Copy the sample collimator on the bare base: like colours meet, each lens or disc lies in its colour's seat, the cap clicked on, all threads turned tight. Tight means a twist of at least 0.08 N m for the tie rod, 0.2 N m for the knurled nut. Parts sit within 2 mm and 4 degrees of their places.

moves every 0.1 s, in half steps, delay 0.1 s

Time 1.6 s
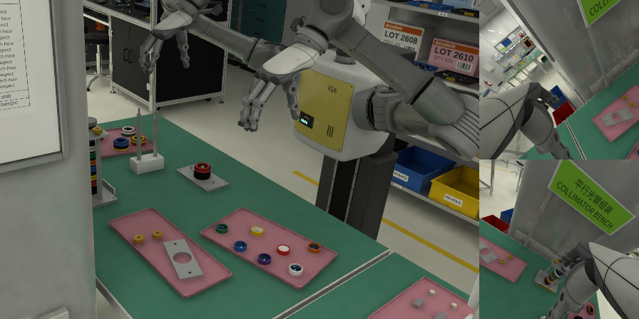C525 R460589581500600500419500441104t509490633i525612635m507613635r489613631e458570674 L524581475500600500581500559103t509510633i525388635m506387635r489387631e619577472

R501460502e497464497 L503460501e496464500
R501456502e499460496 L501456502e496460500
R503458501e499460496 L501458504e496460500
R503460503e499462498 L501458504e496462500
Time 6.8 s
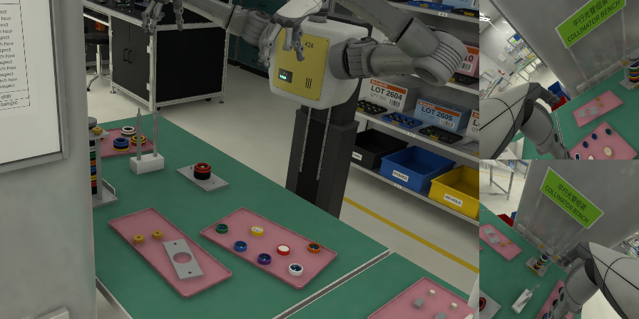C525 R453573624500600500429500429104t509490633i526612635m507613635r488544583e436553716 L532565529500600500570500571103t509510633i526388635m506387635r489456571e627560541

Rr501499493
Rt500503501i500498501m500499500r500501495 Lt500497501i500502501m500501500
R497504510500504500500t501507501i500495501m500495500 L504506500t501493501i500505501m500505500
R491514516500508500500t501510501i500491501m500492500 L507518497t502490501i500509501m500508500
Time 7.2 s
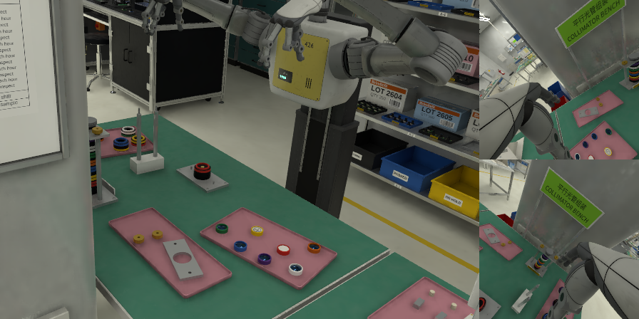C525 R453573624500600500429500429104t509491633i526611635m507612635r490543572e436553716 L532565529500600500570500571103t509509633i526389635m506388635r489456571e627560541

R486536525500512500500t502510500i500492499m500490500 L512544491500502500500t502490500i500508499m500510500
R481560530500516500500t501509499i500497498m500489500 L513570489t501491499i500503498m500511500
R477582536500518500500t501509500m500489500 L516592486500502500500t501491500m500511500
R474594540500516500500t501509500i500497499m500489500 L517604483t502491500i500503499m500511500
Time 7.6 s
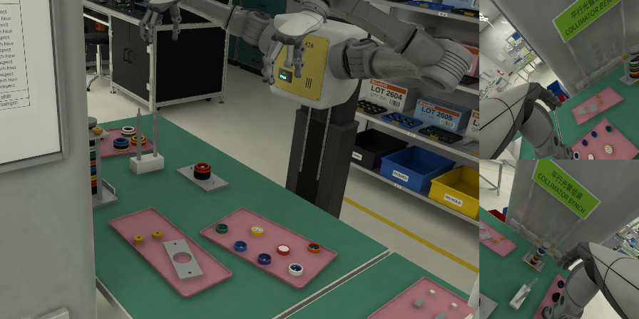C525 R449583629500600500423500437079t511505634i525600636m506599635r489544571e435556721 L534577527500600500571500570078t511495634i525400636m506401635r489456571e632564541

R472598540500516500500t501505500i500493500m500495500 L517610483500502500500t502490500i500507500m500511500
R473600542500516500500t501503500i500490500m500495500 L518612485t502490500i500510500m500511500
R473600542500516500500t500502500i500495500 L518610485500502500500t501491500i500510500m500506500
R473598542500516500500i500496500 L518610485t500498500i500511500m500505500
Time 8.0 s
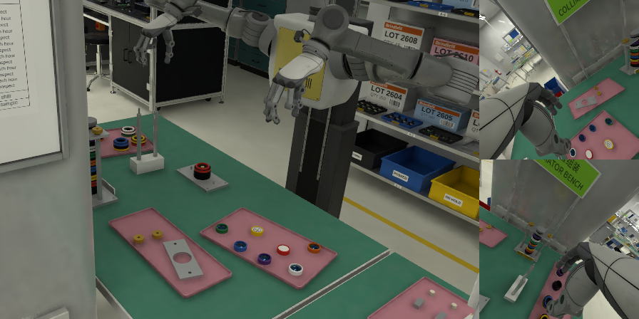C525 R443604637500600500416500446064t512511634i525592636m506591635r489544571e434564731 L537600523501600500572499569055t513484634i525408635m506415635r489456571e641572542

R472598540500516500500t500506500m500497500 L517610483499502503500t500498500i500505500m500504500e529534508
R472600540501516502500t500500499i500499500m500499500 L517612483t500498500i500505500
R472598540501516502500t500503500i500498500m500498500 L517610483500502500500t500498500i500501500
R475600541500516500500t500498500i500499500m500501500 L520612484500502500500t501488498i500507499m500506498r500500498
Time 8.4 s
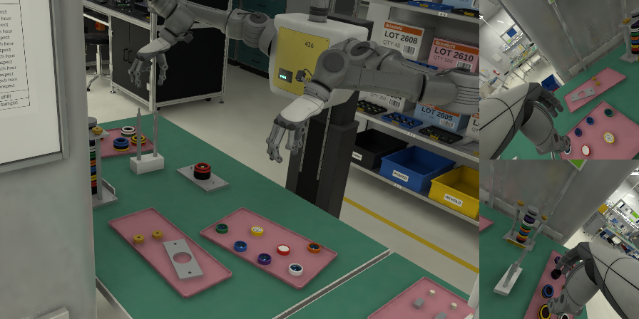C525 R437625645500600500410500456059t513514634i525590636m506588635r489544571e435571740 L541624519500600500573500568046t514480634i525417635m506419635r489456571e648580544

R474598540500518500500 L517610483t500499500i500502500m501500500r499500500
R472598540500518500500 L517610483500502500500i500501500r500500501
R472598540500516500500 L517610483500502500500m500497501r500500501
R473600542501516502500 L518610485498502501500
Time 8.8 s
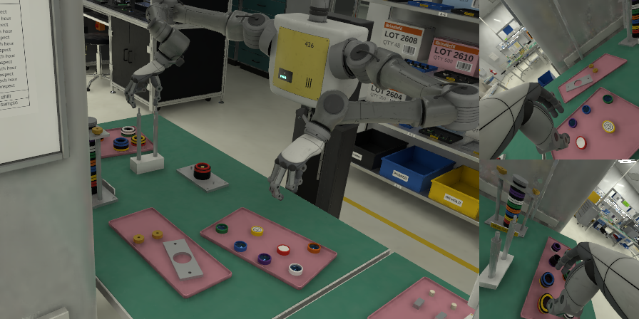C525 R431646653501600500405501468059t512513634i525589636m506589635r489544571e436578745 L544647515501600501574499567041t514478634i525420635m507420635r489457571e651590545

R475594537499516503500 L516606486498502501500
R478588534498516501500 L514598486
R484576525500516500500 L511582489e495540504
R488562519501516502500 L509568495500502500500e495534504
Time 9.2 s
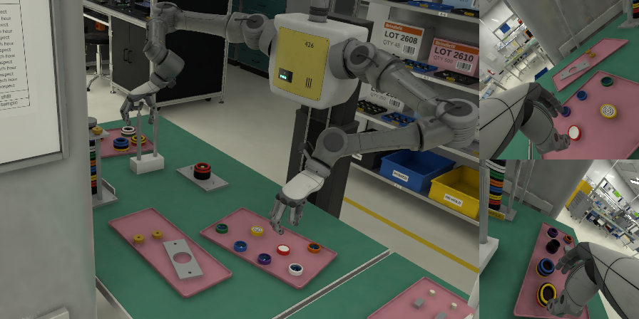C525 R426666661501600500402501479059t512513634i525589636m506589635r489544571e437587748 L547669512500600500575499566043t514479634i525419635m507420635r489456571e652602547

R493544511501514502500 L505546496
R498528507500510500500 L504530499
R501514504500506500500 L504512500498500501500
hold
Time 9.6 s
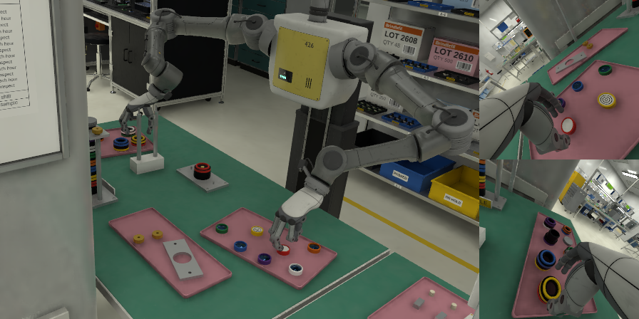C525 R425675663500600500401500487059t512513634i525589636m506589635r489544571e436593747 L548678511500600500576499565043t514479634i525419635m507420635r489456571e652607548

hold
hold
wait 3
R503496501 L501496502
hold
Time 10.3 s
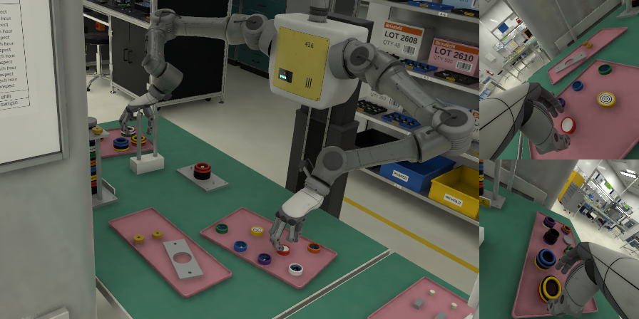C525 R425675663500600500401500488059t512513634i525589636m506589635r489544571e436593747 L548678511500600500576500565043t514479634i525419635m507420635r489456571e652608548

hold
R501498502
hold
R501500502t500501500i500499500m500499500 L501500502t500498500i500501500m500501500
R501514504t500504500m500498500 L498510505t500497500
R501532504t500501500m500499500e497512493 L496522506t501492499i500504500m500504499r500500498
R501532504i500499500 L497524503t500499500i501500500m501500500r500501500
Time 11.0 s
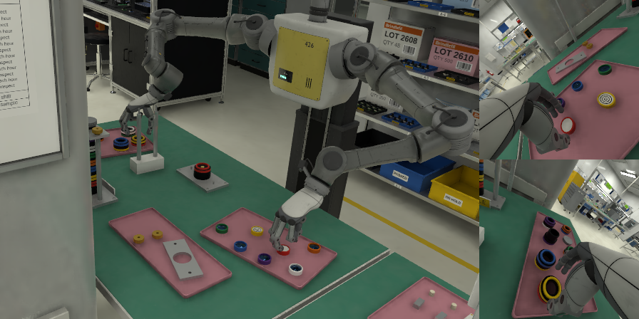C525 R425676663500600500401500488058t513514634i525588636m506588635r489544571e436594746 L548679511500600500576500565041t514477634i525420635m507420635r489456571e652608548

R499522503 L498516501501502502500t500502500i500501500m500500501r500500501
R501510504 L501508502r500500501
L501500502500500500500
L501498502m500500499
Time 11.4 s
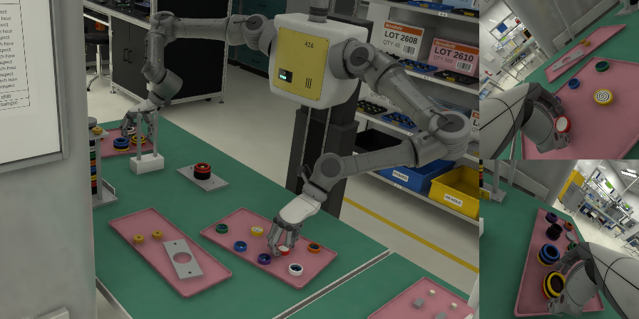C525 R425681663500600500401500488057t513515634i525587636m506587635r489544571e436596746 L547683512500600500576500565039t514477634i526422635m507421636r489457572e651611549

hold
Lt500499500i500501500m500502499
Lt501495500i500504500m500505500
L503500501i500505500
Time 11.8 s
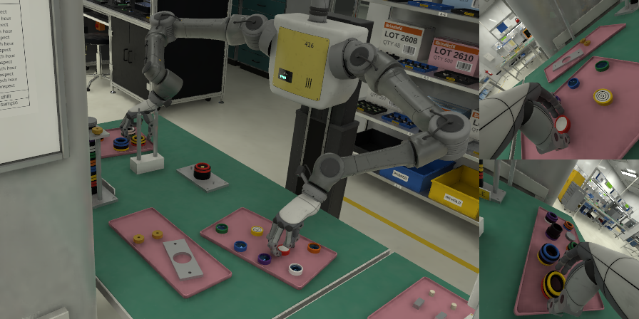C525 R425681663500600500401500488057t513514634i525587636m506587635r489544571e436596746 L547683512500600500576500565039t514477634i525422635m507421635r489457571e651611548

Li500505500m500504500
Lt500497500i500505500m500504500
Lt500501500i500505500m500504500
Lt500499500i500501500m501500500
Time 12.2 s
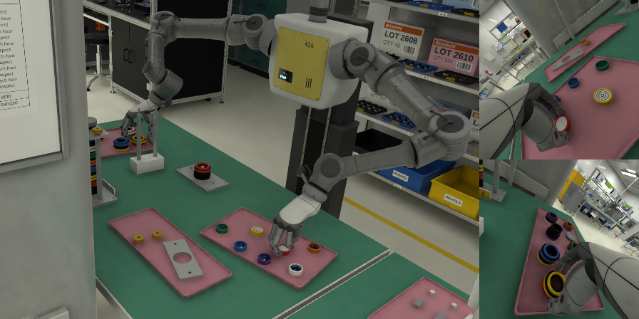C525 R425681663500600500401500488057t513514634i525587636m506587635r489544571e436596746 L547683512500600500576500565030t515473634i526427635m507427635r489457571e651611549

Lt501493499i500502499m500501499r500500499
Lt501486497i499503498m500503498r500500497
Lt501485496i499506498m499506498r500500497
L501496502t501487497r500500497
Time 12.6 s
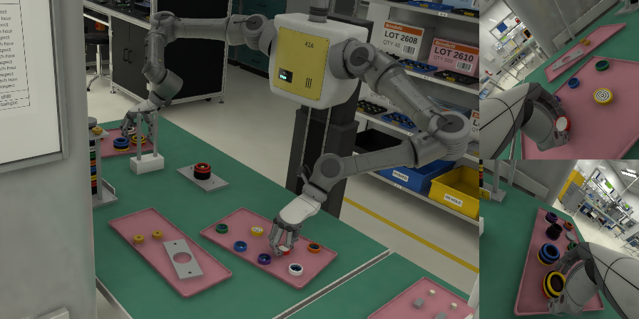C525 R425681663500600500401500488057t513514634i525587636m506587635r489544571e436596746 L547683512500600500576500565028t515472634i526428635m507427635r489457570e651611548

L498486505t501487497i499508498m500507498r500500497
L494472513t501488497r500500497
L479466536500502500500t501488497r500500497
L465470560t501487497r500499497
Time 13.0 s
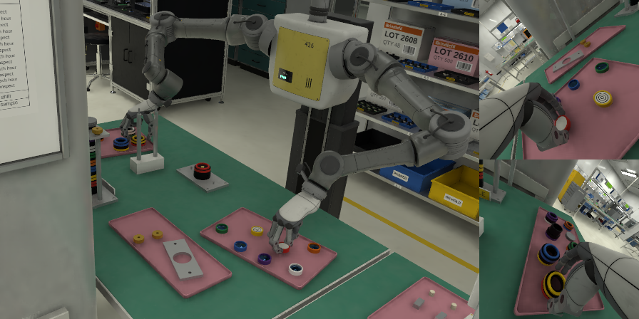C525 R425681663500600500401500488057t513514634i525587636m506587635r489544571e436596746 L546681513500600500576500565027t515471634i526428635m507428635r489457566e651610548

L451478580500502500500t501487497r500499497
L444482591500502500500t501487497r500499497
L440482597500504500500t501487497e450534491
L440482597t501487497i499507499r500499498e439534491
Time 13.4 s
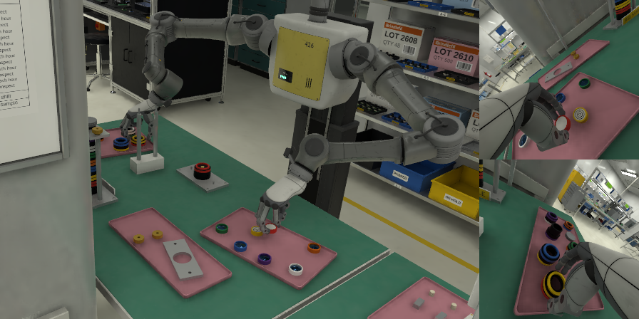C525 R425681663500600500401500488057t513514634i525587636m506588635r489544571e436596746 L537676528500600500577500564027t515471634i526428635m507428635r489456562e645615547

L440484597t501487497e431540494
L440484597500502500500t501487497r500498499e424544496
L440484597500504500500t501487497e418542498
L440484597t501487497e411540501
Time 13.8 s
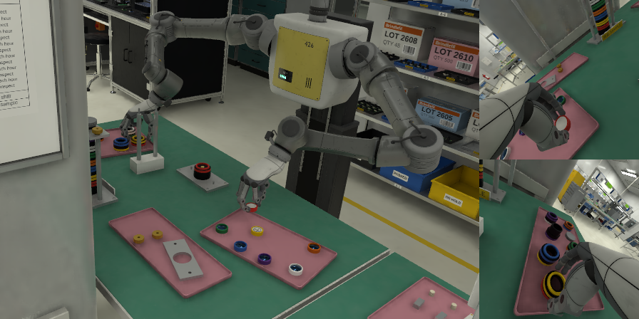C525 R425681663500600500401500488057t513514634i525587636m506588635r489544571e436596746 L524673548500600500578500563027t515471634i526428636m507428635r489454560e632623546

L440484597502504499500t501487497
L442484596t501487497
L442484596t501487497
L443484598500502500500t501487497e393528521
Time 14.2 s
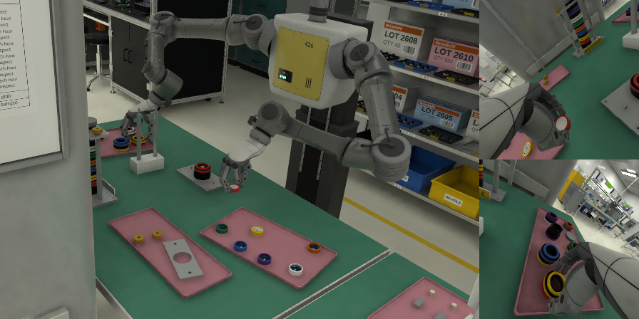C525 R425681663500600500401500488057t513514634i525587636m506588635r489544571e436596746 L511670568500600500579500561027t515471634i526428636m507428635r489453560e613631547

L442484596500504500500t501487497e392522525
L441484594t501487497e393520534
R502498499 L444486591t501487497e399516538
L449490585501502502500t501487497e408512539
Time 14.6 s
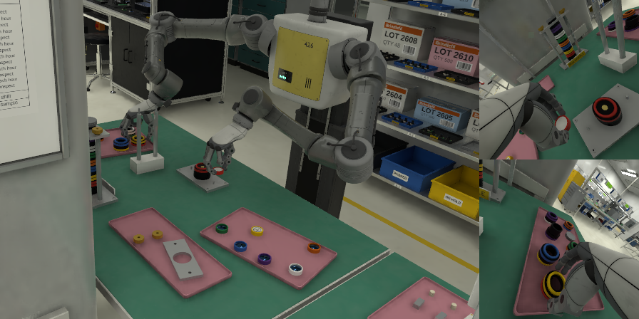C525 R425681663500600500401500488057t513514634i525587636m506588635r489544571e436596746 L499667588500600500580500560027t515471634i526428636m507428635r489453560e590637553

L458500571501504502500t501487497
L468506557t501487497
L482512537t501487497
L492514518500502500500t501487497
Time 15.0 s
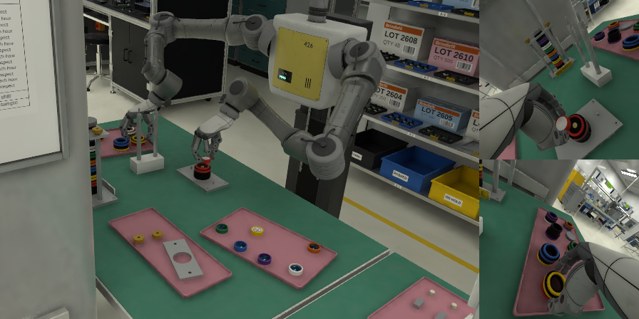C525 R425682663500600500401500488057t513514634i525587636m506588635r489544571e436596746 L489667603500600500581500558027t515471634i526428636m507428635r489453560e574639561

L498510507t501487497
L501504502t501487497
Lt501487497
Lt501487497
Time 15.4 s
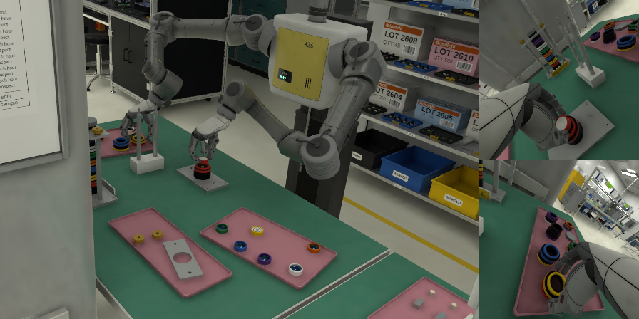C525 R425681663500600500401500488057t513514634i525587636m506588635r489544571e436596745 L487669606500600500582500558027t515471634i526428636m507428635r489453560e573641563

Lt501487497
Lt501487497
Lt501487497
Lt501487497
L504498499t501487497
L506498498t501487497
Lt501487497
Lt501487497
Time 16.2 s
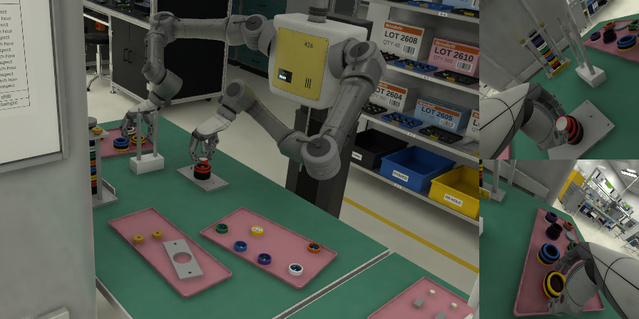C525 R425681663500600500401500488057t513514634i525587636m506588635r489544571e436596746 L488669606500600500582500558027t515471634i526428636m507428635r489453560e573641563

Lt501487497
Lt501487497
L503502501t501487497
L502512499t501487497
L501518497t501487497
L501514497t501487497
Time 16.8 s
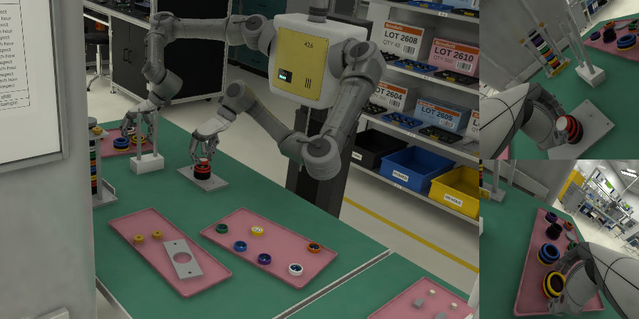C525 R425681663500600500401500488057t513514634i525587636m506588635r489544571e436596746 L488670606500600500582500558027t515471634i526428636m507428635r489453560e574641563

L502506499t501487497
Lt501487497
Lt501487497
Lt501487497
Lt501487497
Lt501487497
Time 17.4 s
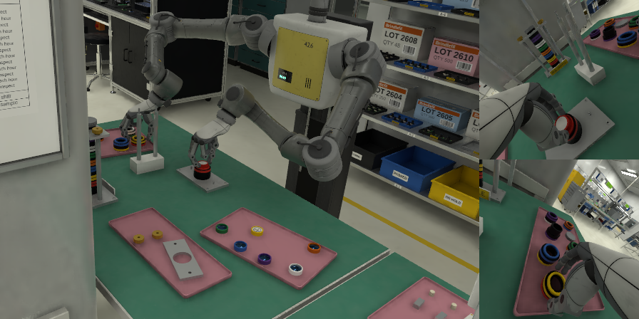C525 R425681663500600500401500488057t513514634i525587636m506588635r489544571e436596746 L488672605500600500582500558027t515471634i526428636m507428635r489453560e574642563

Lt501487497
Rt500503500i500497500m500497500 Lt500493498i499504499m500503499
R502500499t501505500i500495500m500495500 L504496500t500499500i500501500m500501500
Ri500495500m500495500 Lt500501500i500499500m500499500
Rt501504500i500495500m500495500 L502496499
Rt500499500i500499500m500495500 Lt500500499i500499500m500499500
Rt500502500i500499500m500499500 Lt500501500i500499500m500499500
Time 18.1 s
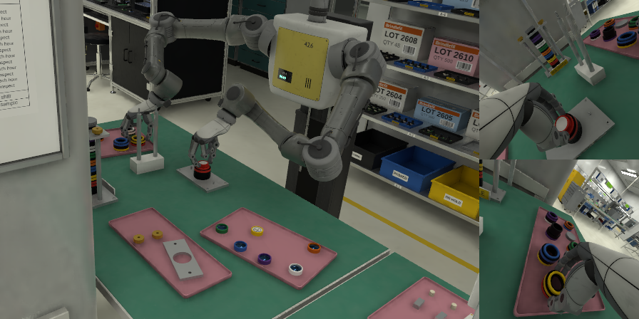C525 R425682663500600500401500488049t513518634i525583636m506583636r489544571e436596745 L488672605500600500582500558030t515473634i526427636m507426635r489453560e574642563

Rt501509499i500496499m500498499r500500498 L504492499t499504500i500495500m500495500
Rt501516498i499493499m500496498r500500497 L506480493t499506500i500492500m500493500r500502505
Rt501515498m500494498r500500497 L516478479i500494500m500495500r500503507
Rt501515498i499492499m500493499r500500497 L532486454r500503507e541482468
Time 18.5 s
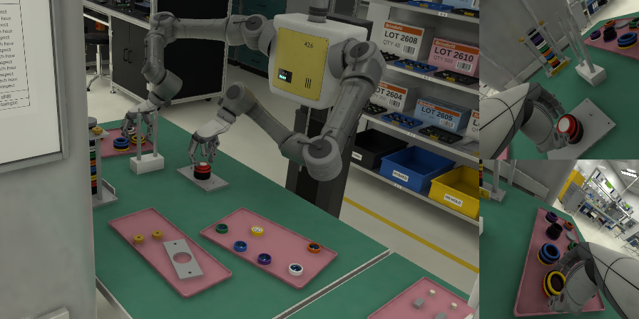C525 R425682663500600500401500488047t513519634i526582635m506582635r489544569e436596745 L488670605500600500582500558038t514477634i526422636m507422635r489454561e574641563

R506492498500498500500t501514498i499491499r500500497 L544496430r500501506e569480457
R511478496501494502500t501514498r500500497 L553504414e588480455
R523464487501490502500t501515498m500493498r500500497 L558510408r500500503e596480460
R546460474500484500500t501515498r500501497 L557512406e600478465
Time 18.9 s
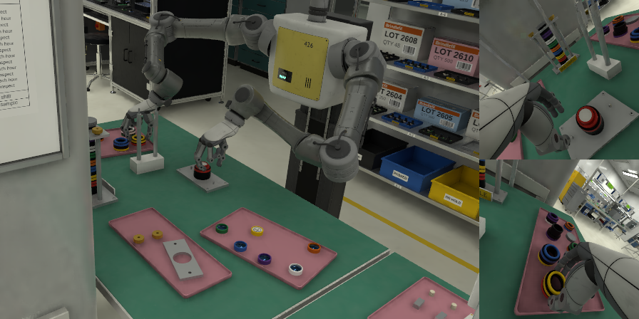C525 R425680663500600500401500486046t513519634i525581636m506581636r489544565e436595746 L495669592500600500582500558043t514479634i526419636m507420635r489456570e587638555

R569460462500480500500t501515498r500501497 L557512406e598472470
R585462453500478500500t501515497 L557514406e597470474
R591462447500478500500t501515497r500501498 L559514406e595468480
R594466444500478500500t501515497 L556512404e591466485
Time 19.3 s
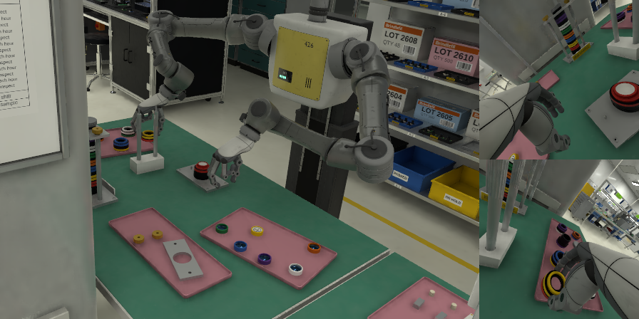C525 R438672656499600500404499473046t513519634i525581636m506581635r489545562e435594741 L507672572500600500582500557043t514480634i526419636m507420635r489457571e608632548

R593470440500478500500t501515498r500501499 L557514406e584464490
R591472436499478498500t501515498 L557512406e579462494
R587478431501478497500t501515498 L556512409e571464497
R585484425500478500500t501515498 L551512415e559462497
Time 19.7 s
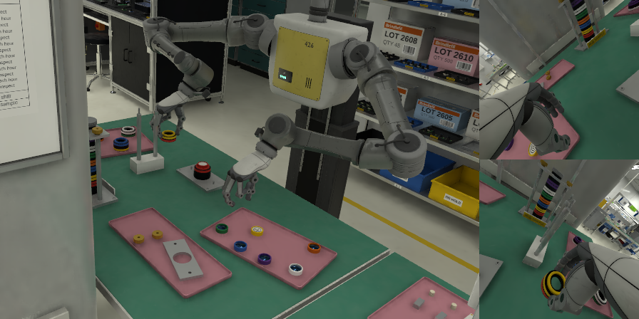C525 R457666643500600500409499458046t513519634i525581636m506581635r489546561e432598725 L519675552500600500582500558043t514480634i526419636m507420635r489457571e627625546

R581490421500478500500t501515498 L547512425e549468499
R576494416500478500500t501515498 L539508439
R569498417500478500500t501515497 L529504453
R562500419499478498500t500515497 L520502469
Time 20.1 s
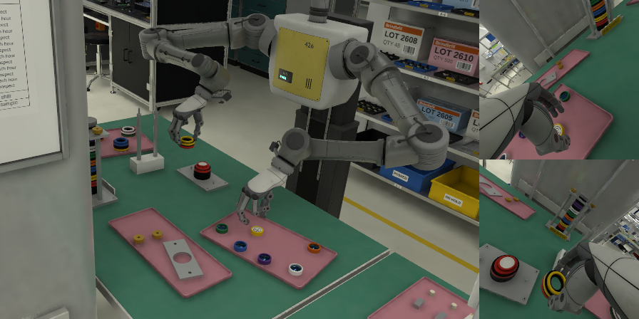C525 R473664626499600500417500444046t513519634i525581636m506581635r489546560e434604701 L528678536500600500582500557043t514480634i526419636m507420635r489457571e638618546

R552504427499478498500t500515497 L511500485
R541504438497478499500t500515498 L504498494
R532502454497480499500t500515498
R521500471498484501500t500515498
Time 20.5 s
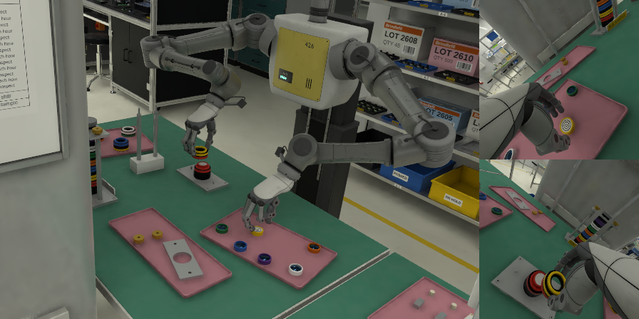C525 R485665610500600501427500432046t513519634i525581636m506581635r489546560e438606684 L531679531500600500582500558043t514480634i526419636m507420635r489457571e641616546

R511500483498490501500t500515498
Rt500515498i500492499
Rt500515498
Rt500515497
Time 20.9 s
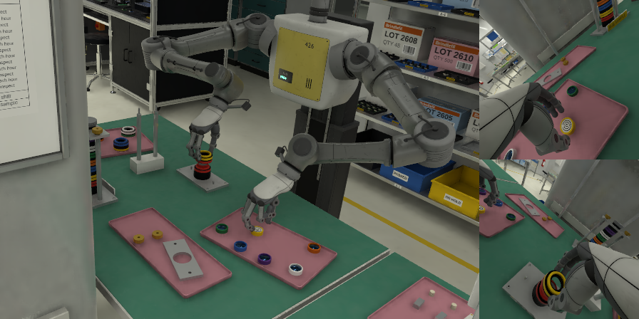C525 R488665605499600500433500426046t513519634i526581636m506581635r489546560e439606681 L531679531500600500582500558043t514480634i526419636m507420635r489457571e640616546

Rt500515497
Rt500515497
Rt500515498
Rt500515498
Rt500515498
Rt500515498
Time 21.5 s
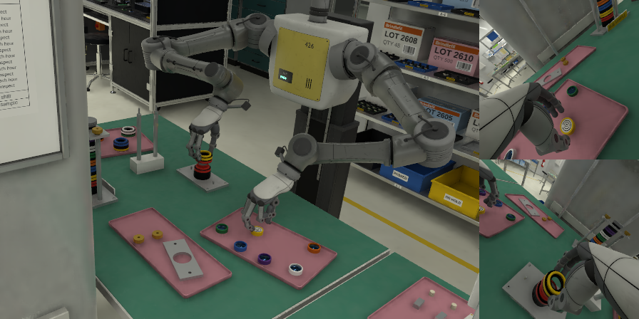C525 R488665605500600500432500426046t513519634i526581636m506581635r489546560e439606681 L531679531500600500582500558043t514480634i526419636m507420635r489457571e640616546

Rt500515497
Rt500515497 L498498505
R500498504t500515497
Rt500515498
Rt500515498
Rt501515498
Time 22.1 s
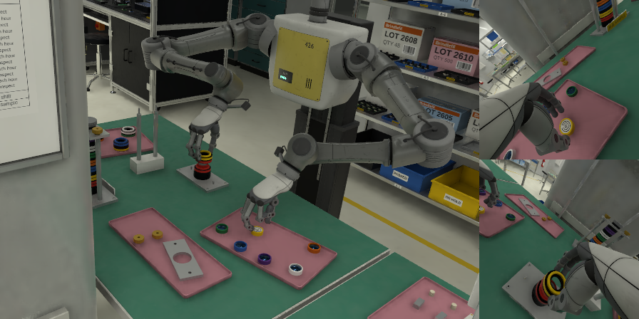C525 R488665605500600500432500426046t513519634i526581636m506581635r489546560e439606681 L530679531500600500582500558043t514480634i526419636m507420635r489457571e640616546

R501500502t501515498 Lt500499500i500502499m500501500
R500508504t501515498 L501510504
R498518507t501515498m500494499 L499522503t500494500i499504500m500503500r500500499
R496524508t501515497i498492498 L499522503t500498500i500500501m500501500r500500501
R498524505t501515497 L499514503t500496500i500501500m500502500r500500499
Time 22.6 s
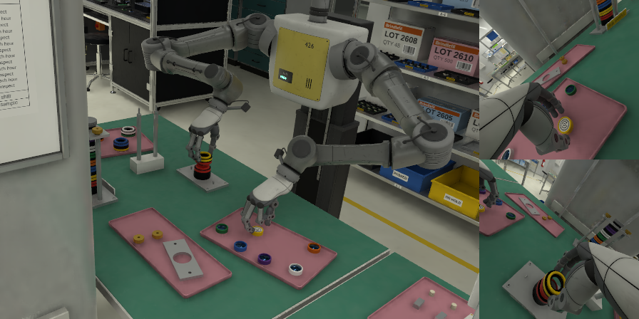C525 R488667605500600500432500426046t513519634i526581636m506581635r489546560e439607682 L531681531500600500582500558040t514478634i526422635m507421635r489457571e640618546

R499518503t501515497e501518508 L501506504t500501500i500499500m500499500r500500501
R501510502t501515498i499492499
R501504502t501515498
Rt501515498
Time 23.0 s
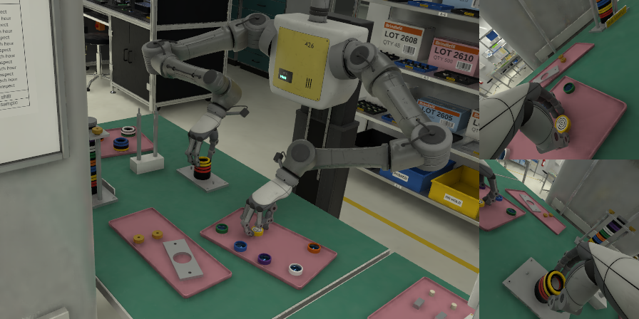C525 R487671606500600500432500426046t513519634i525581635m506581636r489546560e440610683 L530683531500600500582500558038t514476634i525422635m507421635r489457572e640619547

Rt501515498
Rt501515498
Rt500515498 L499498503
Rt500515498
Rt500512498i499493499m500495498 Li500502500m500501500
Rt500504500i500497500m500498500 L501498502t501496500i500505500m500505500
Rt500499500i500501500m500501500 L501500502i500505500
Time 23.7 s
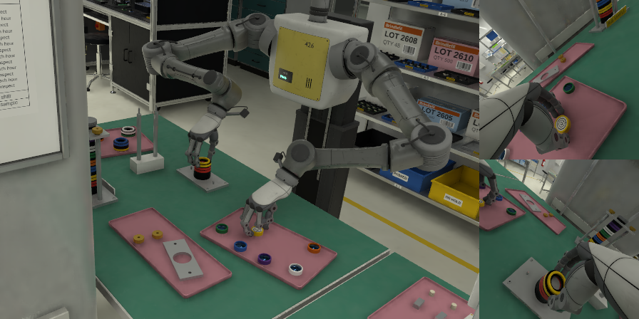C525 R487672606500600500432500426046t513519634i525582635m506581636r489546560e440610683 L530683531500600500582500558039t514477634i525422635m507421635r489457572e640619547

R501496504 Li500505500m500505500
Ri500501500m500501500 Lt500497501i500505500m500505500
R499498503t500499500i500501500m500501500 Lt500502501i500501500m500505500
R499496503t500498500i500503500m500503500 Lt500499500i500501500m500501500r500500499
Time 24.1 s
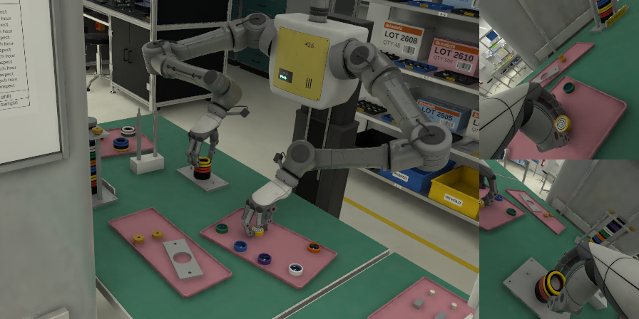C525 R487671606500600500432500426050t513517634i526583636m506583636r489546560e440610683 L530684531500600500582500558030t515474634i526428636m507427635r489457572e640619547

R501484502t499494500i500506500m500506500r500499503 Lt501492498i500503499m500502499r500500498
R500472504t499496500i500505500r500499506 Lt501486496i499506498m499503498r500500497
R485468523i500502500r500497507 Lt501490498i499505499r500500497
R467474549500502500500r500499506 L499496503t501490498i499507498m500505498r500500497
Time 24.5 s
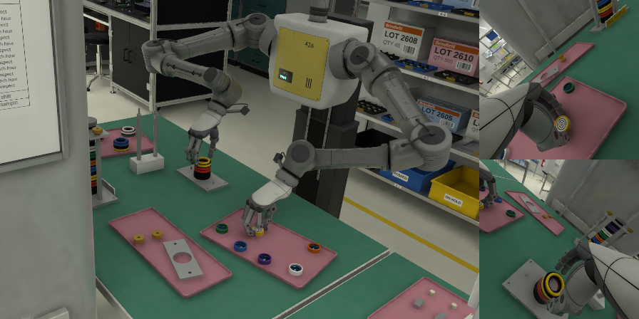C525 R487668606500600500432500426059t512513634i526588636m507588636r489545563e439608683 L530684531500600500582500558028t515473634i526429635m507428635r489457570e640619547

R449486570500506500500r500499505 L496484508t501490498r500500497
R439500583500506500500 L493470515t501489498r500500497
R435506588500506500500 L482462537t501489498r500500497
R434508586500506500500 L467464559t501488498r500499497
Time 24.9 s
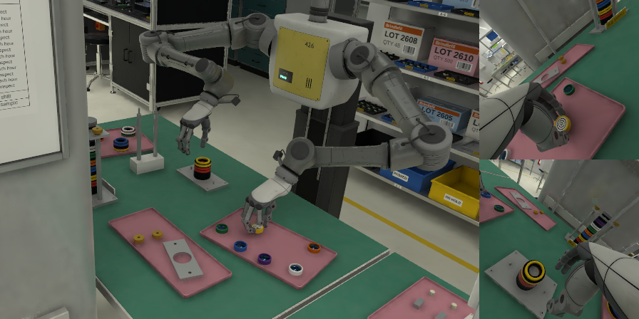C525 R478666618499600500430499428060t512512634i526589636m507589636r489543571e434603698 L530681532500600500582500558027t515473634i526429635m507428635r489457566e639618546

R431510583502506499500 L455468579t501488498m500505499r500499497
R427512579502504499500 L447470592t501487497i499507499m499506499r500499497e433526493
R420510571500504500500 L445472598t501485496i499508498m499506498r500499498e421528495
R414510562500506500500 L445474598t501486496e415532500
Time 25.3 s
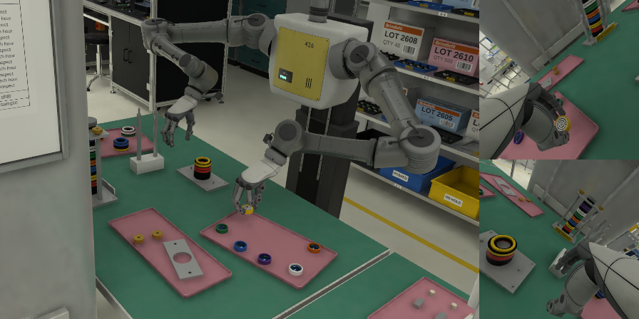C525 R463668635500600500428500431060t512512634i526588636m506589636r489543571e432597722 L521674547500600500582500558027t515472634i526429635m507428635r489455562e630622545

R406508552500506500500 L446474597t501486497r500498499e408534506
R404508540500506500500 L446474597t501486496e403530508
R400508529500506500500 L446474597t501486496e396526513
R396510519500506500500 L446474597t501485496e394522518
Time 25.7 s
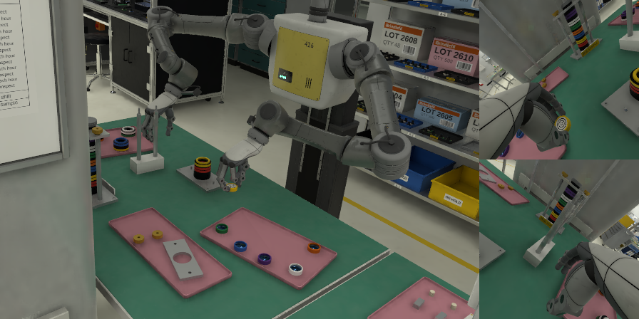C525 R444670646500600500425500434060t512512634i526588636m506589636r489543571e434589741 L510669567500600500582500558027t515472634i526429635m506429635r489453561e612629546

R400508512498506501500 L446474595t501486496e392520525
R409506508498506501500 L446474595t501486497e390516532
R423504505499506503500 L449476592t501486497e394512537
R437502504501506502500 L455480585t500486497e405510538
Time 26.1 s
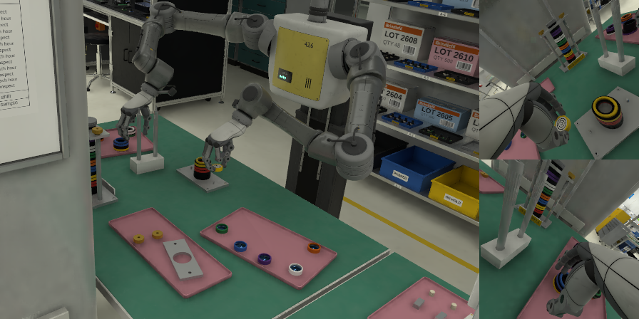C525 R423672650501600500422500437060t512512634i526588636m506589636r489543571e436586746 L498664588500600500582500558027t515472634i526429635m506429635r489453560e589633551

R458502503 L463490572t500485496e422510538
R475500501498502501500 L470500558t500485496e442510532
R489498500498502501500 L482508537t500485496e466508523
L492514520t500486496
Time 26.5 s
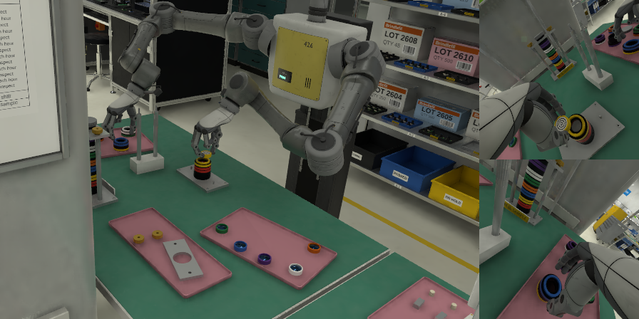C525 R412673650500600500421500439060t512512634i526588636m506589636r489543571e436586746 L489662603500600500582500558027t515472634i526429635m506429635r489453560e573635559

L498512507t500486496
Lt500486496
Lt500486497m501505498
Lt500486497
